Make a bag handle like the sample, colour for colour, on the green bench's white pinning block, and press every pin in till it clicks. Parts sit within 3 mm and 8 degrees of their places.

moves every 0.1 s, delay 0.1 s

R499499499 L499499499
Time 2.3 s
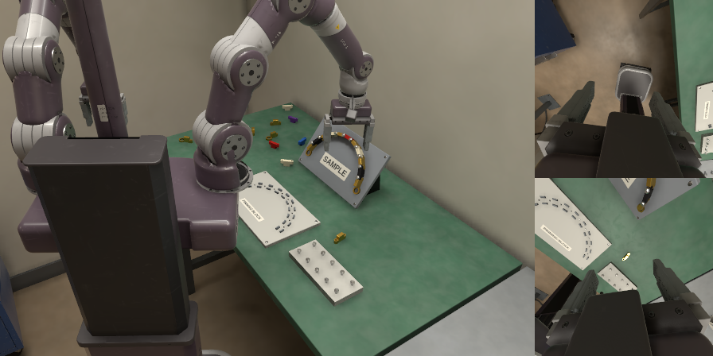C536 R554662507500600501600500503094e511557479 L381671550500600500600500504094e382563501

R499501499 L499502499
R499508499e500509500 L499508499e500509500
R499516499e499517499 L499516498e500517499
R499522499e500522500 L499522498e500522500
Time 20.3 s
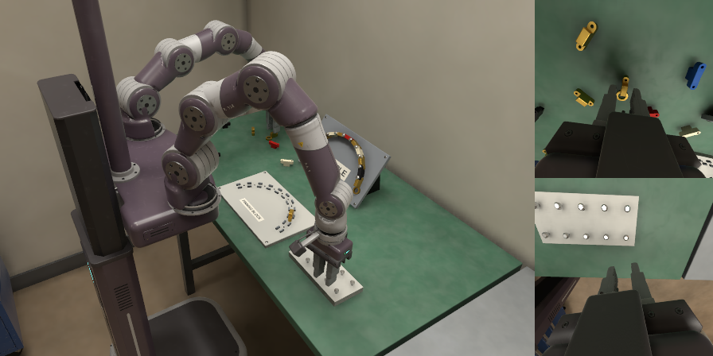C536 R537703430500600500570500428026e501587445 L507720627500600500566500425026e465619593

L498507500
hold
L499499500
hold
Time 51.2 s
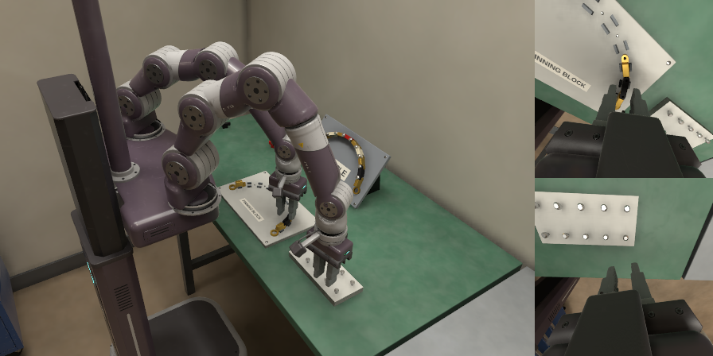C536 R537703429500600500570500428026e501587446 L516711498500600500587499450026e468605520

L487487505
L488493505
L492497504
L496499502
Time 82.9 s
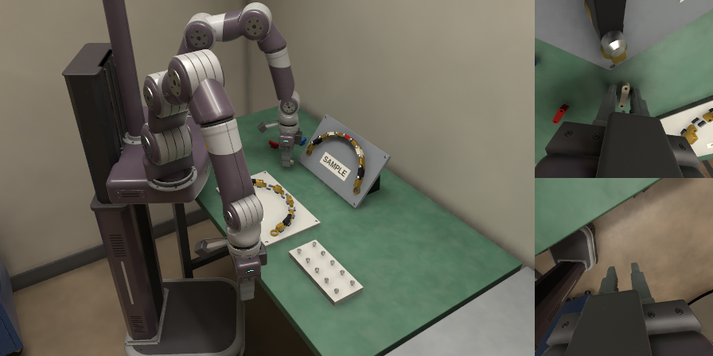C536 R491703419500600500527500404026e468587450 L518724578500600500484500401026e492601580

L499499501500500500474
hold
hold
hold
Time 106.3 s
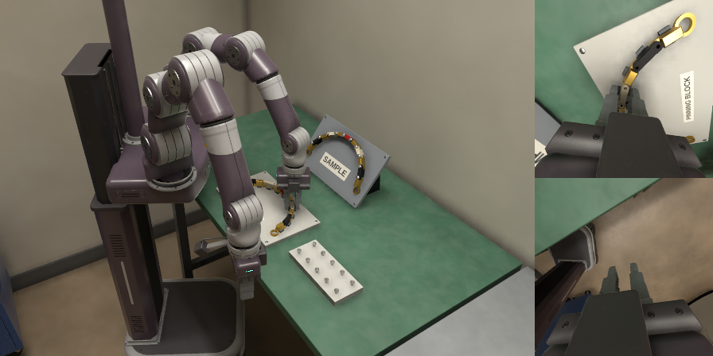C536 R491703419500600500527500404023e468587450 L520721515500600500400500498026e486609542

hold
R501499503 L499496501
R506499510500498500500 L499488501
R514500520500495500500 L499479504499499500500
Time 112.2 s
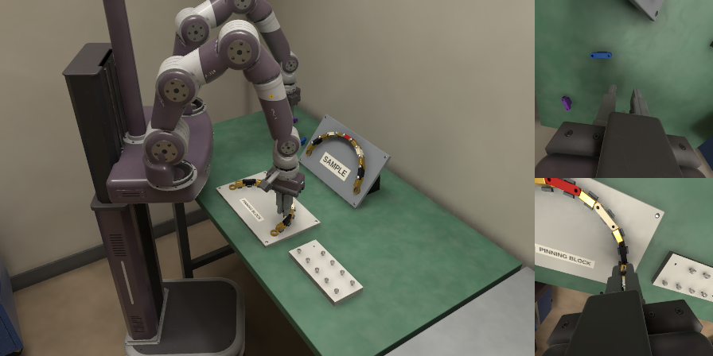C536 R514709496500600500588500453010e485587493 L517703612500600500424500435026e479588598

hold
R500505499
R501509499
R500507499
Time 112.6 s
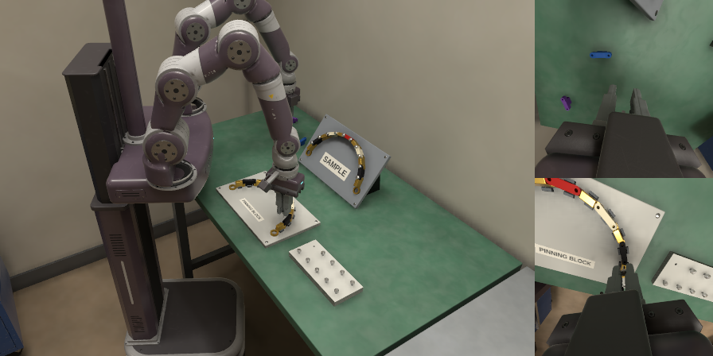C536 R514709496500600500588500453010e486588493 L517703612500600500424500435026e479588598

hold
R499499500
hold
hold
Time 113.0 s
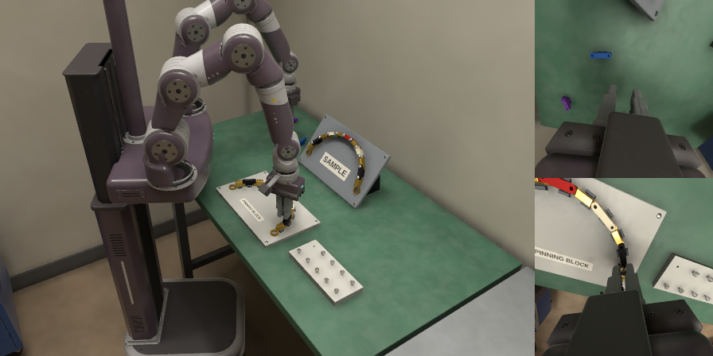C536 R514711495500600500588500453010e487589493 L517703612500600500424500435026e479588598

R500500500
R501501500
R501503500
R499505500
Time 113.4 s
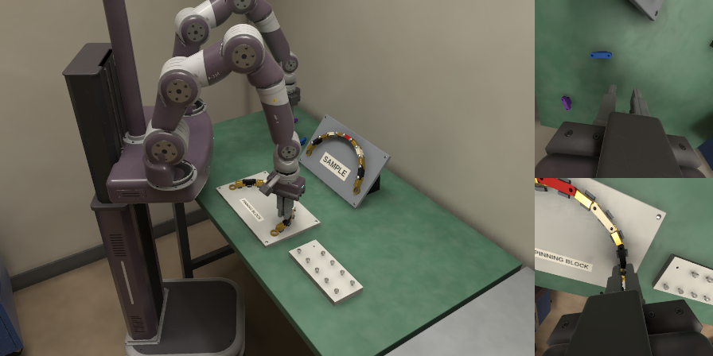C536 R515712496500600500588500453010e488590493 L517703612500600500424500435026e479588598

hold
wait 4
R499500499
hold
hold
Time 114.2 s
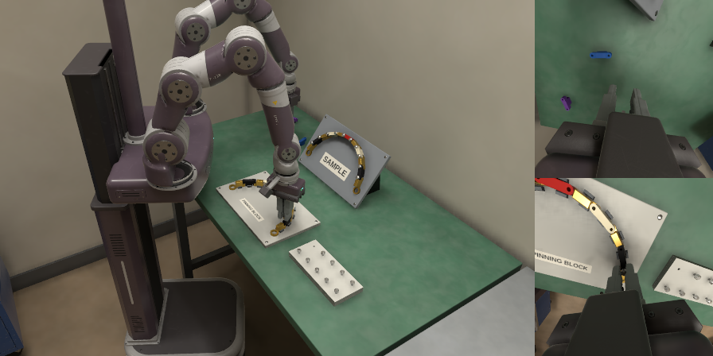C536 R515713495500600500588500453010e489591493 L517703612500600500424500435026e479588598

R499499499
hold
hold
R499503500
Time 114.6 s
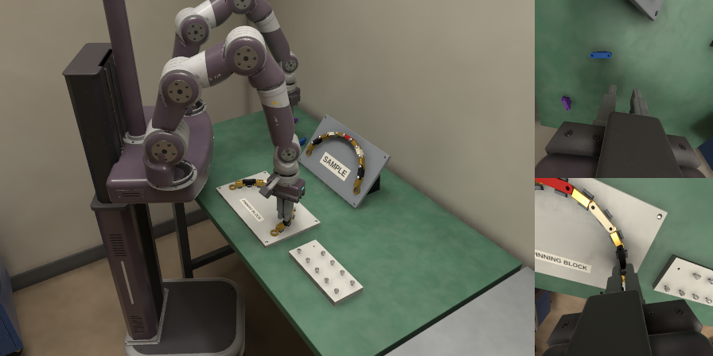C536 R515713495500600500588500453010e489591493 L517703612500600500424500435026e479588598

R499506500
R499507499
R499509499
R499509499
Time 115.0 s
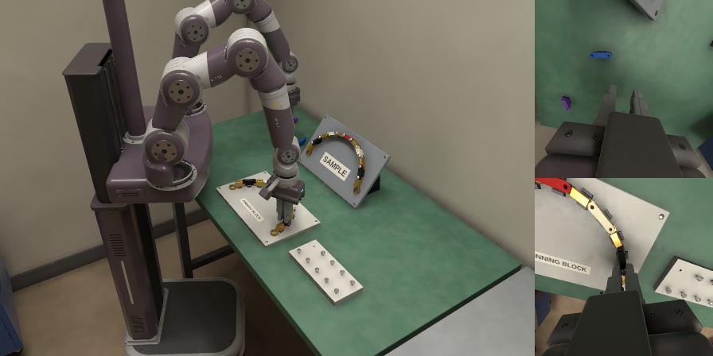C536 R515716495500600500588500453010e491593493 L517703612500600500424500435026e479588598

R499509499
R499508499
hold
R499503499
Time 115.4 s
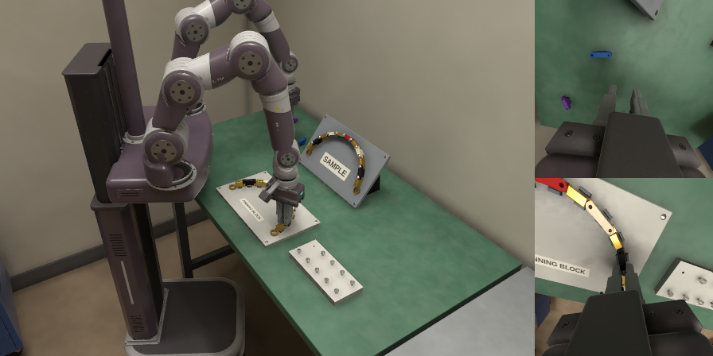C536 R515717495501600500588499453010e492594493 L517703612500600500424500435026e479588598

R499500499
hold
hold
hold
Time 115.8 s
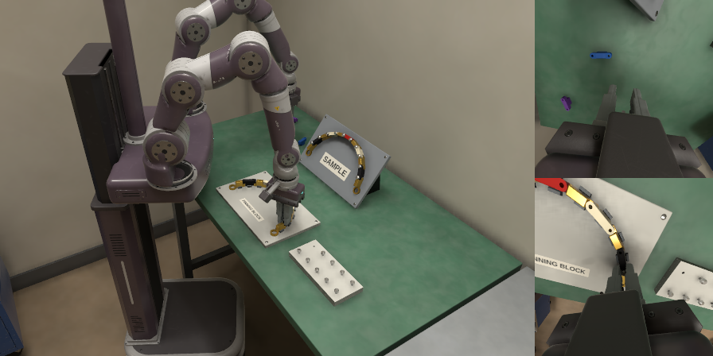C536 R515717495500600500588500453010e491594493 L517703612500600500424500435026e479588598

R499500499500500500514
R499500499500500500512
hold
hold
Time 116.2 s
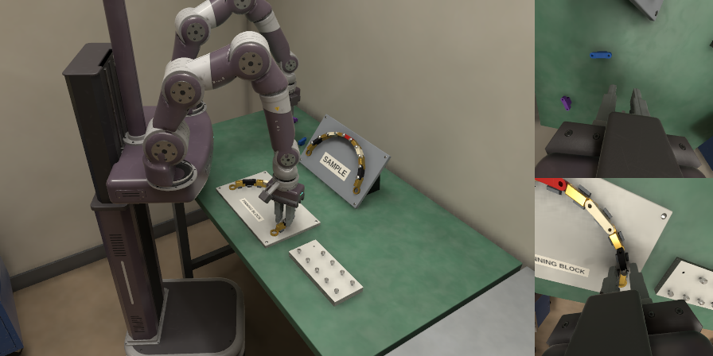C536 R515717495500600500588500453022e491594493 L517703612500600500424500435026e479588598

R500495500
R500489499
R503486489
R508487473
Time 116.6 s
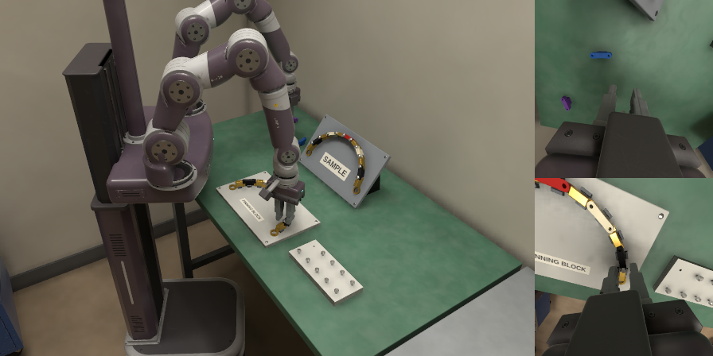C536 R516713493501600500588499453022e489591492 L517703612500600500424500435026e479588598

R512491459
R516497450
R515506452
R511514462
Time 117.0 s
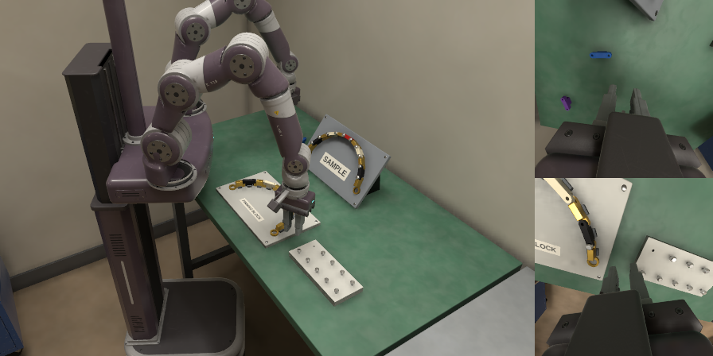C536 R521712477500600501588500453022e490591482 L517703612500600500424500435026e479588598

R507517477499500500500
R502516491
R499511498
R499504500
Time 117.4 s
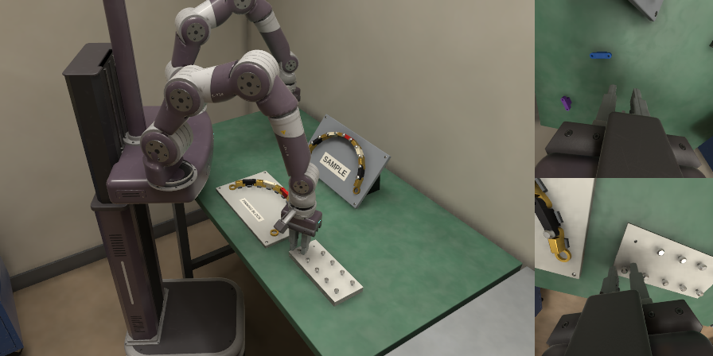C536 R524719468500600501588500453022e495598475 L517703611500600500424500435026e479588598

hold
hold
R499499500500500500478
hold
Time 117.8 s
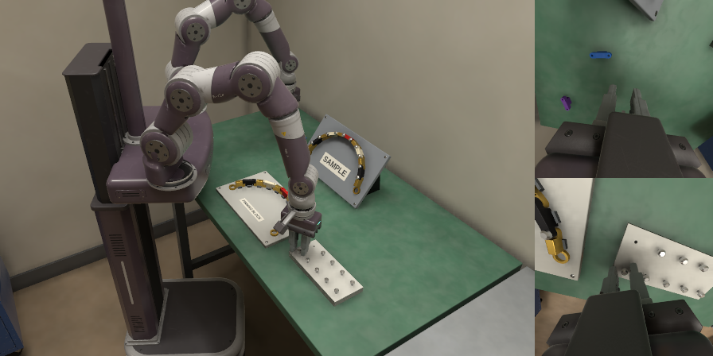C536 R524719468500600500588500453018e495598475 L517703611500600500424500435026e479588598

hold
hold
R499498500
R499492500
R499484502
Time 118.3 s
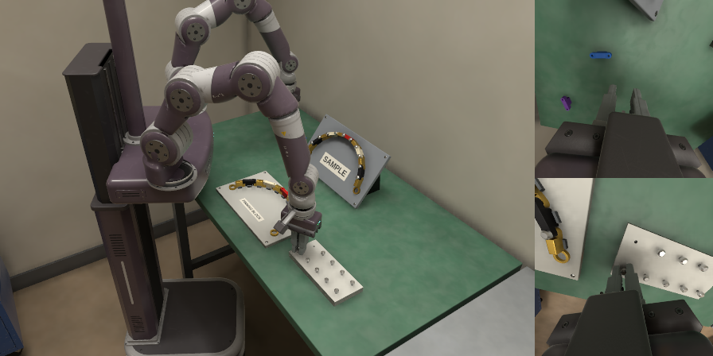C536 R524718468500600500588500453010e495597475 L517703611500600500424500435026e479588598

R498474509
R497469519
R494476535
R492486549
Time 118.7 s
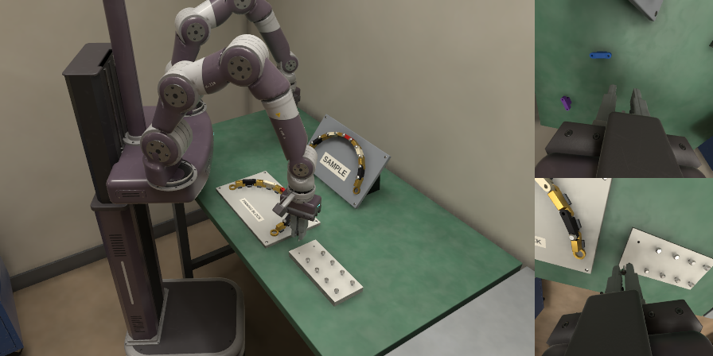C536 R523708474501600500588499453010e489591479 L517703611500600500424500435026e479588598

R492495554
R492501552
R493506543
R494510531
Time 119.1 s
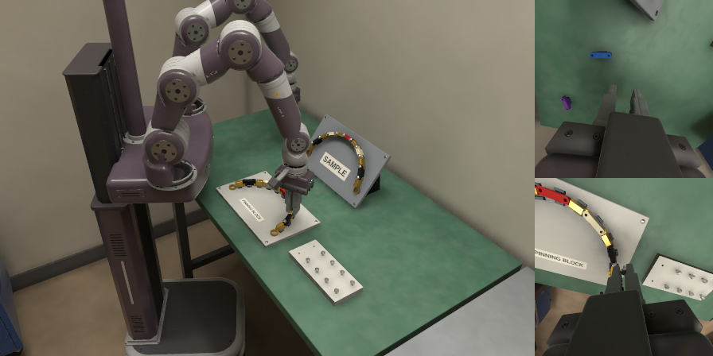C536 R520707498500600499588499453010e487588494 L517703612500600500424500435026e479588598

R496511517
R499510506
R499506501
hold
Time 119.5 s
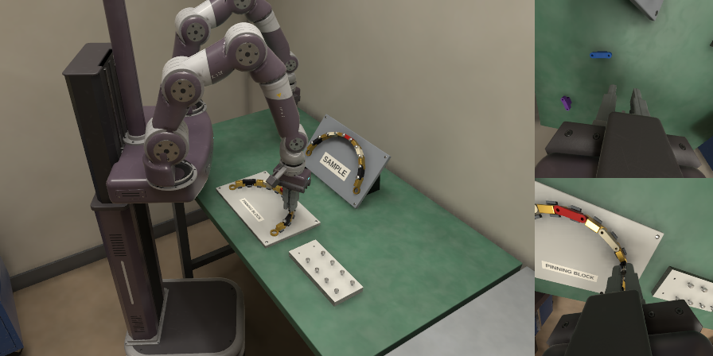C536 R519711503500600500588500453010e489590497 L517703612500600500424500435026e479588598

hold
hold
R499502500
R499504500
R499504499
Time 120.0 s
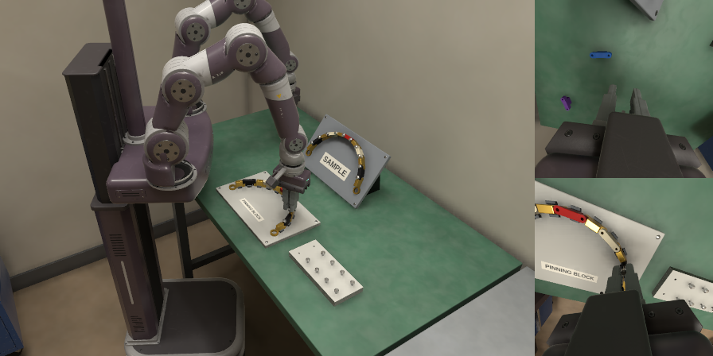C536 R519711503500600500588500453010e489591497 L517703612500600500424500435026e479588598

R499504499
R499503500
R499501500
hold
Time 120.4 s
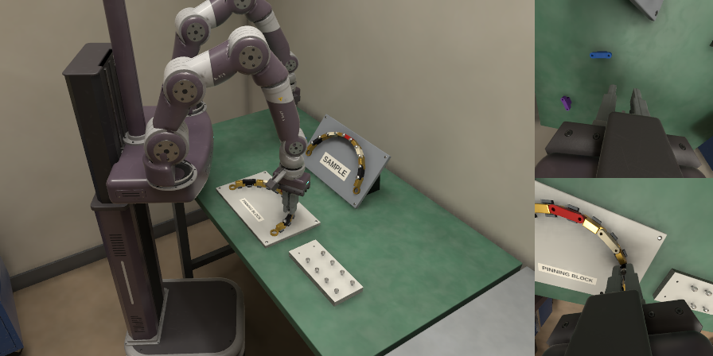C536 R519713503500600500588500453010e490592498 L517703612500600500424500435026e479588598

hold
R499503500
R500506500
R500508500
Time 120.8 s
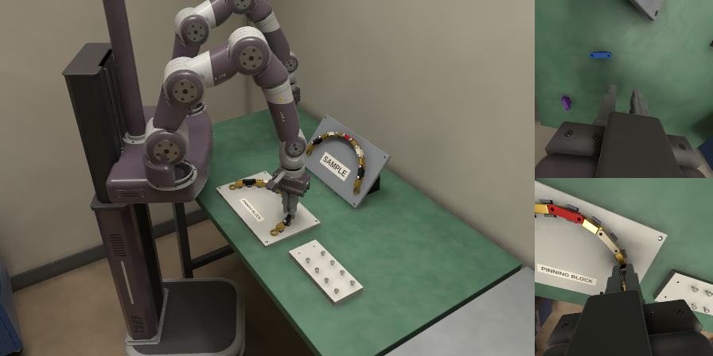C536 R519714503500600500588500453010e491593498 L517703612500600500424500435026e479588598

R500509500
R500509500
R499510500
R499508500
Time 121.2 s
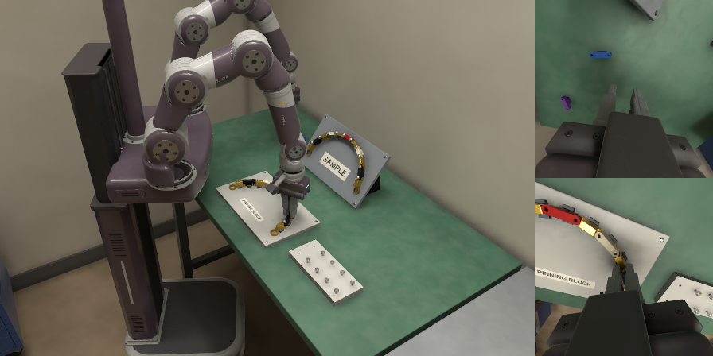C536 R519717503500600500588500453010e493595498 L517703612500600500424500435026e479588598

hold
R499504500
R499502500
R499501500
hold
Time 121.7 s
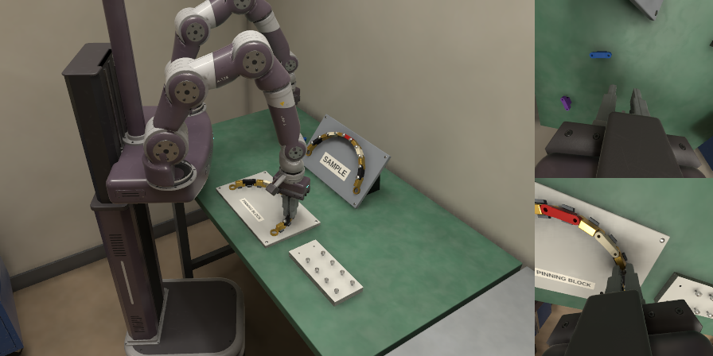C536 R519717503500600500588500453010e493595498 L517703612500600500424500435026e479588598

hold
R499499500
hold
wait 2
R499499500500500500515
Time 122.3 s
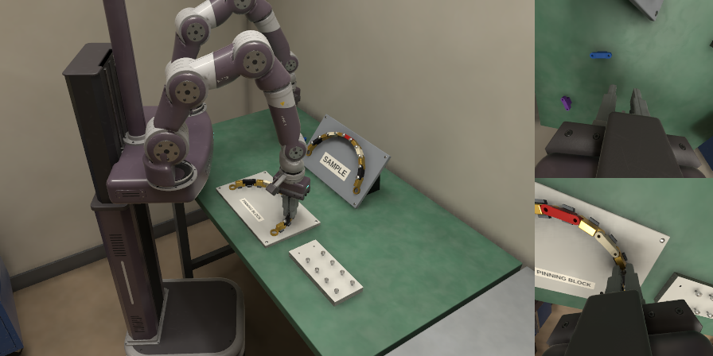C536 R519717503500600500588500453010e492595498 L517703612500600500424500435026e479588598

R499499500500500500512
hold
hold
R499498499
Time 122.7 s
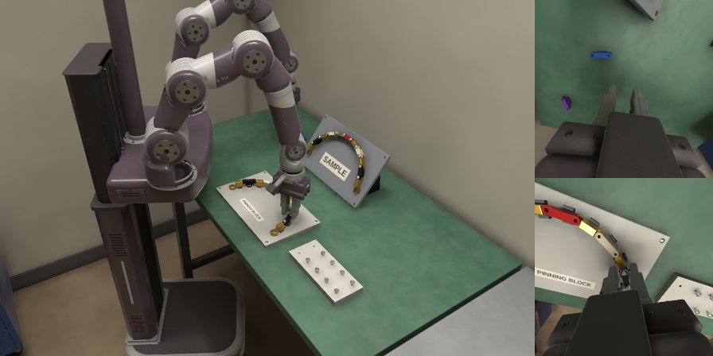C536 R519717503500600500588500453022e492595498 L517703612500600500424500435026e479588598

R500492498
R503487492
R511487479
R519490464
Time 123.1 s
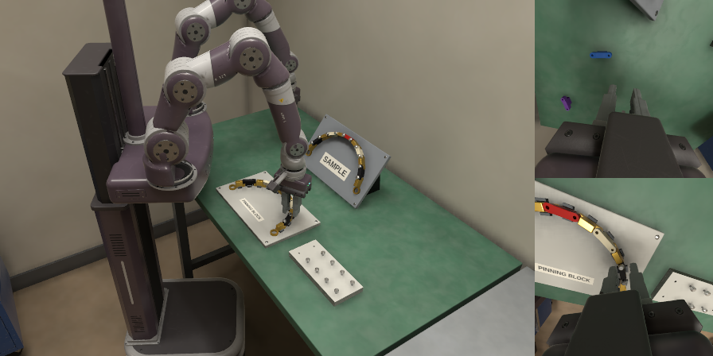C536 R520713500500600500588500453022e491593497 L517703612500600500424500435026e479588598

R525495453
R529498447
R529501446
R526505451
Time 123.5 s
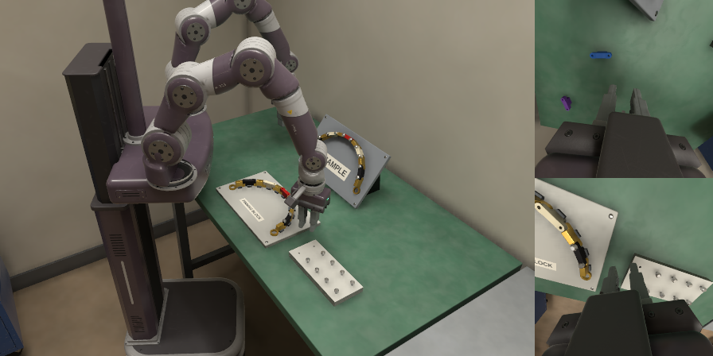C536 R534711477500600501588501453022e496596481 L517703611500600500424500435026e479588598

R519512463
R512517476
R506516489
R501511497
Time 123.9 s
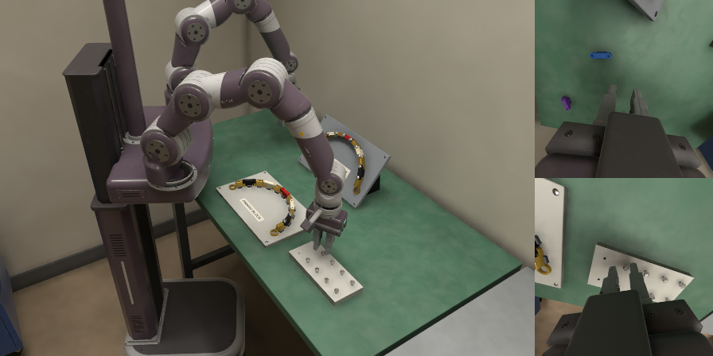C536 R540717466499600501588501453022e500602475 L517703611500600500424500435026e479588598

R499505500
hold
hold
R500499500500500500478
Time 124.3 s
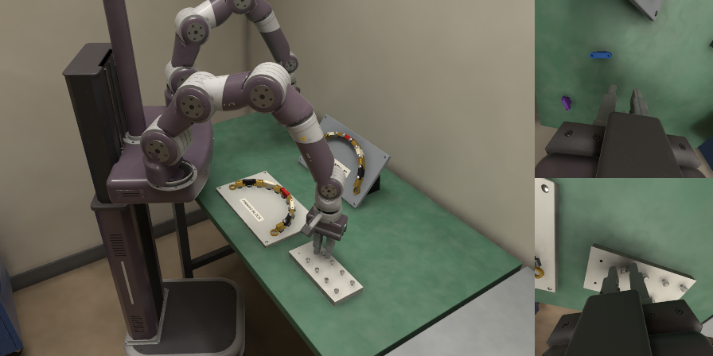C536 R540719466500600500588500453022e501604474 L517703611500600500424500435026e479588598

hold
hold
hold
hold
R499493500
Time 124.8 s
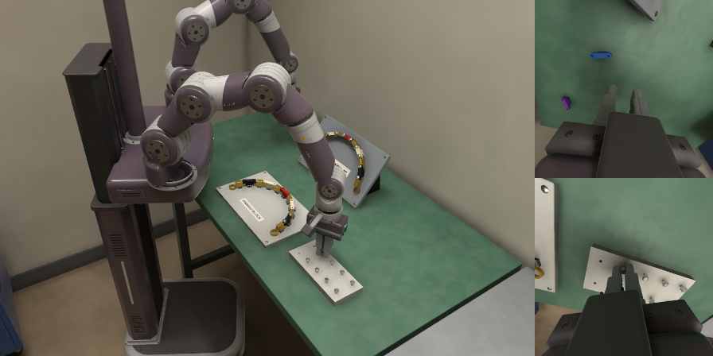C536 R540719466500600500588500453010e501604474 L517703611500600500424500435026e479588598

R498485501
R496476507
R492469516
R486474531500500500500
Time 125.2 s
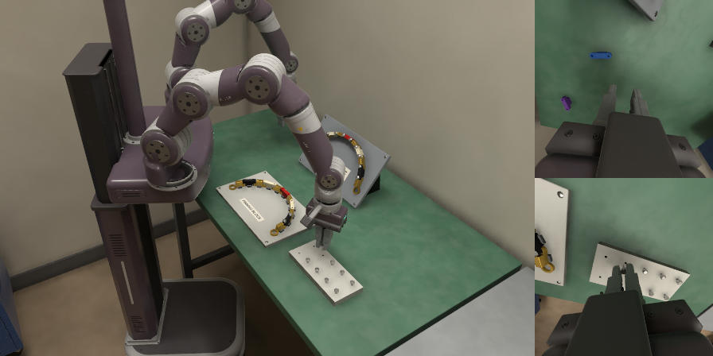C536 R539711468500600500588500453010e499600476 L517703611500600500424500435026e479588598

R480484545
R478493552
R477498555
R477500553
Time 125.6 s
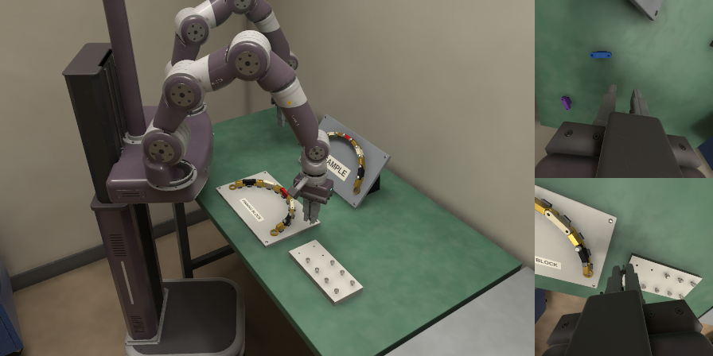C536 R531706488501600499588499453010e492591486 L517703612500600500424500435026e479588598

R477502550
R481505542
R486508532
R491510518501500500500
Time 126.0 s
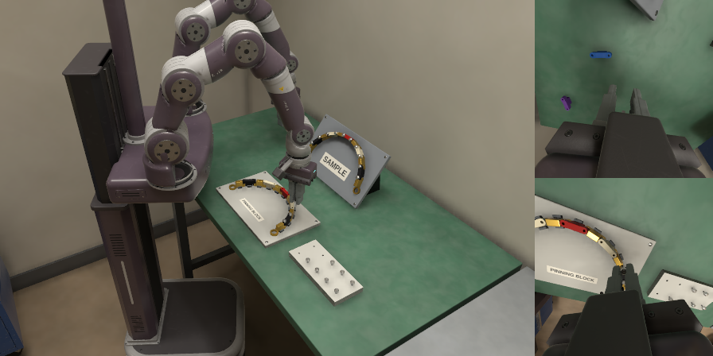C536 R522707508500600499588499453010e488589499 L517703612500600500424500435026e479588598

R496511507
R498507501
hold
R499500499
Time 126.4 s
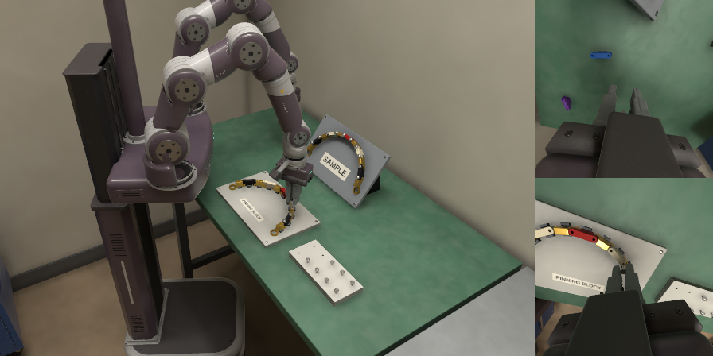C536 R521711511500600500588500453010e489592502 L517703612500600500424500435026e479588598

hold
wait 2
R499500500
R498502500
R499504500
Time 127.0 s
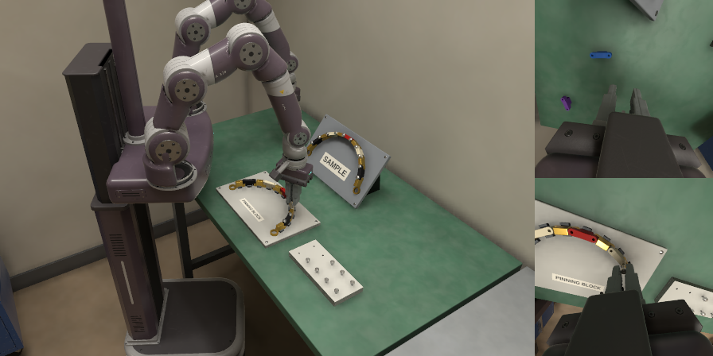C536 R521711511500600500588500453010e489592502 L517703612500600500424500435026e479588598

R499505500
hold
hold
hold
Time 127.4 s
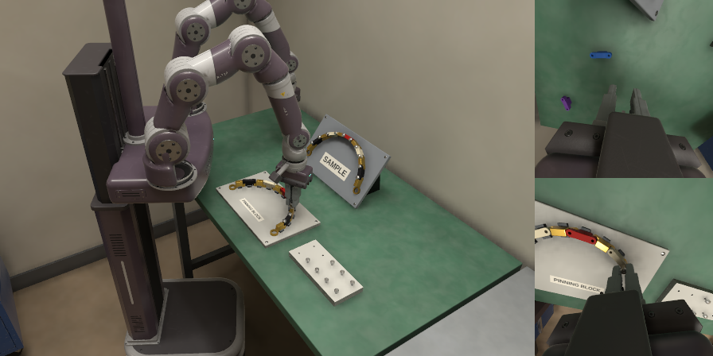C536 R521713511500600500588500453010e490593502 L517703612500600500424500435026e479588598

R499503500
R499506499
R499508499
R499509500
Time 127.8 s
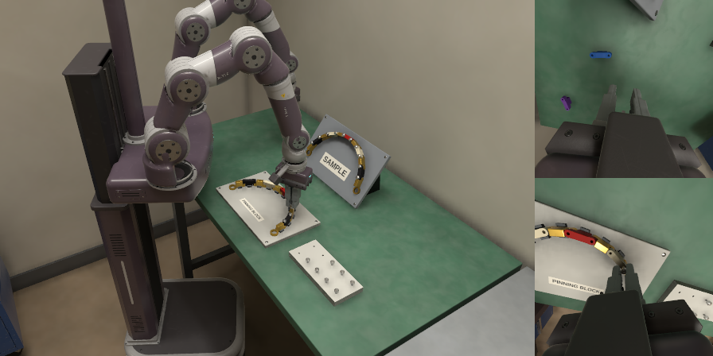C536 R521715511500600500588500453010e491594503 L517703612500600500424500435026e479588598

R499509500
R499510499
R499508499
hold
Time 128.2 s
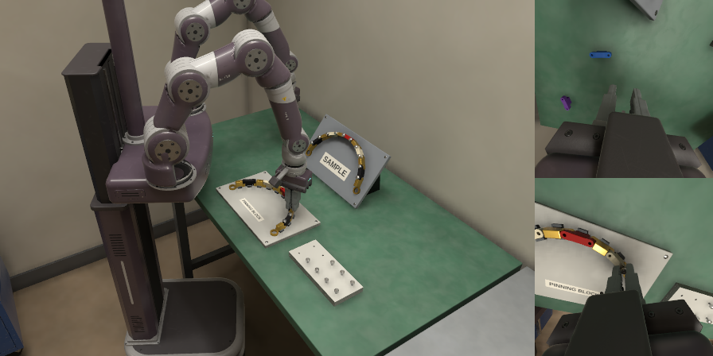C536 R521717511501600500588499453010e493596503 L517703612500600500424500435026e479588598

R499503500
R499501500
R499500500
hold
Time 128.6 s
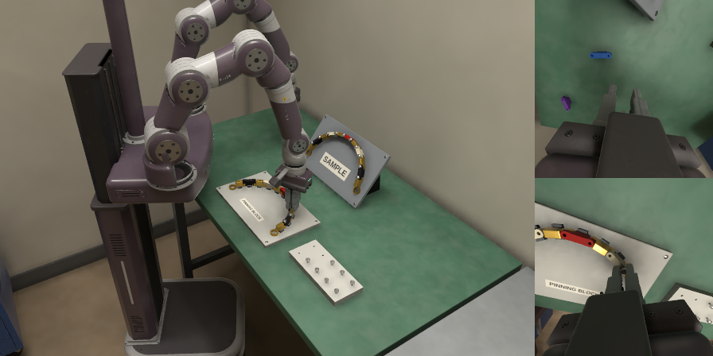C536 R521717511500600500588500453010e492596503 L517703612500600500424500435026e479588598

hold
R499500500500500500514
R499500500500500500512
hold
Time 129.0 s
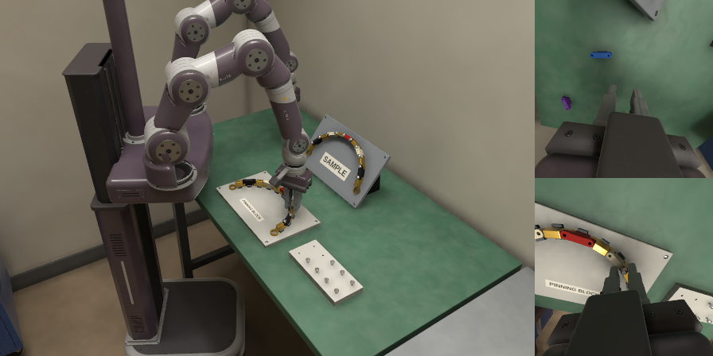C536 R521717511500600500588500453024e492596503 L517703612500600500424500435026e479588598

hold
R499496499
R499490498
R500487490
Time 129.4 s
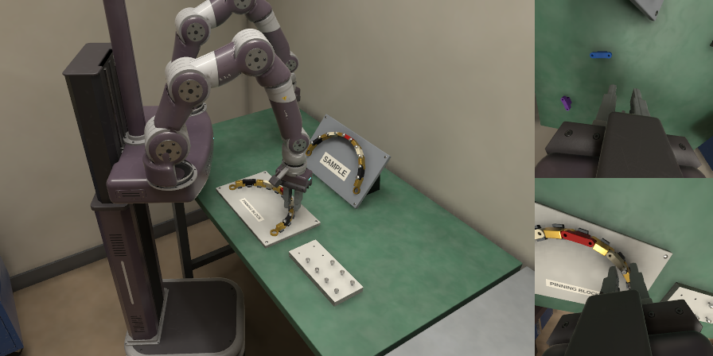C536 R521716511500600500588500453022e492596503 L517703612500600500424500435026e479588598

R503487476
R506490461
R508495449
R509498442
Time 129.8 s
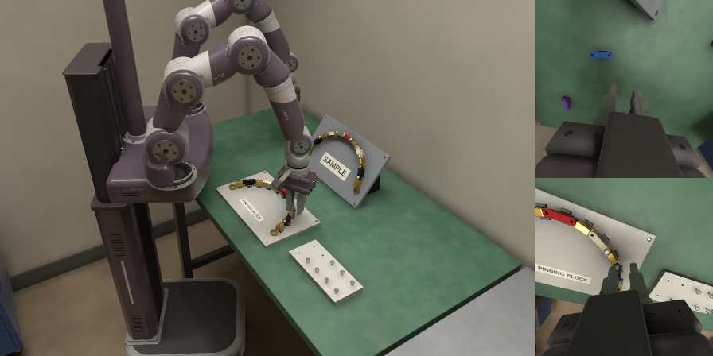C536 R524711495500600500588500453022e491592492 L517703612500600500424500435026e479588598

R508500440
R508501441
R508502444499500500500
R507507452
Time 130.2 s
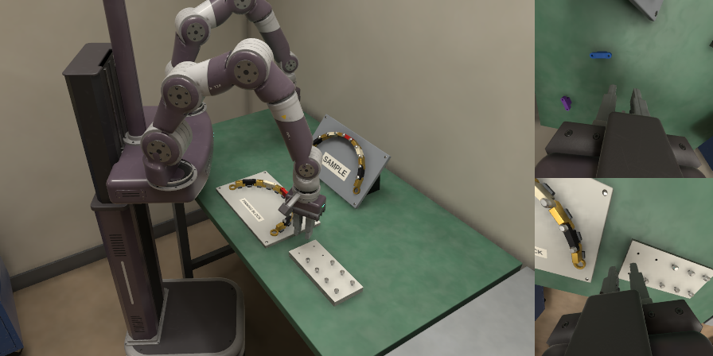C536 R528711473500600501588500453022e492593480 L517703611500600500424500435026e479588598

R504514465
R502517479
R501515492
R500510499
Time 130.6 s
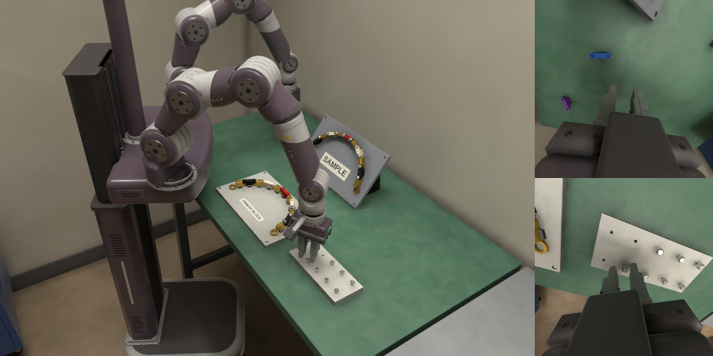C536 R530717460500600501588500453022e495599471 L517703611500600500424500435026e479588598

hold
hold
hold
R499499500500500500478
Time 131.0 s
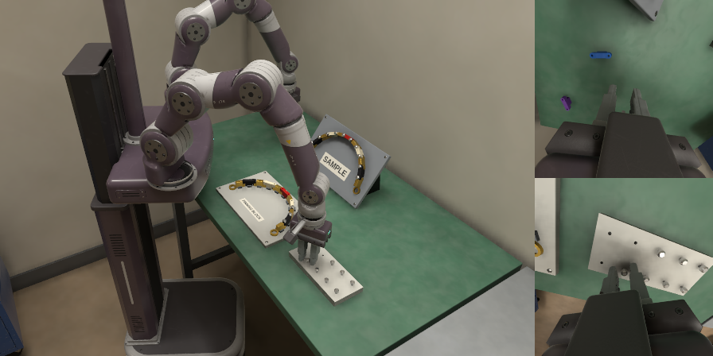C536 R530719460500600500588500453022e497601470 L517703611500600500424500435026e479588598

hold
hold
hold
R499494500
R499484500
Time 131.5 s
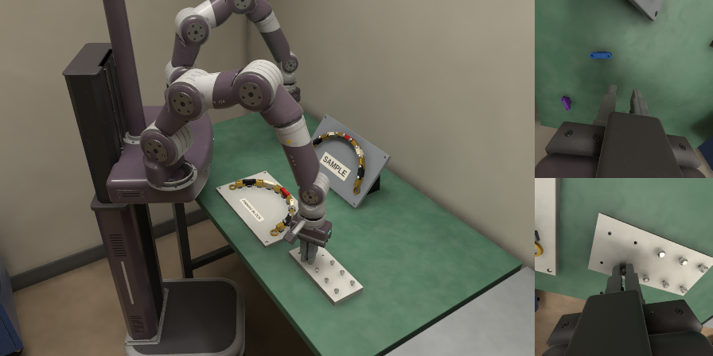C536 R530719460500600500588500453010e496600470 L517703611500600500424500435026e479588598

R497475508
R496468522
R494472539
R492484555
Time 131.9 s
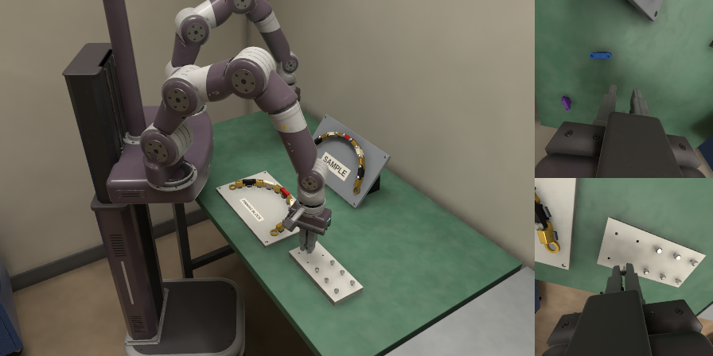C536 R529709464501600500588499453010e492594474 L517703611500600500424500435026e479588598

R491494564
R491499567
R491500567
R490500566
